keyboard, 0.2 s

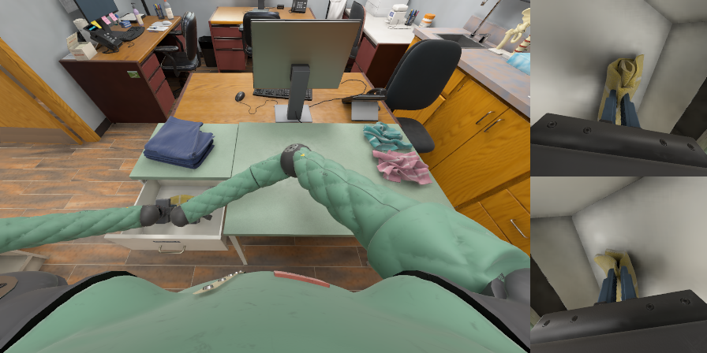R -327 846 395, 0 84 55, 0 55 -84, 9. L -470 848 398, 0 83 55, 1 -55 83, 9. Base. Head 0 54. Camera 1510, 0 82 58, 100 -1 0

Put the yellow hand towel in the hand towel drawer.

R> f7 s15 k3 x4 L> f7 s14 k3 x3
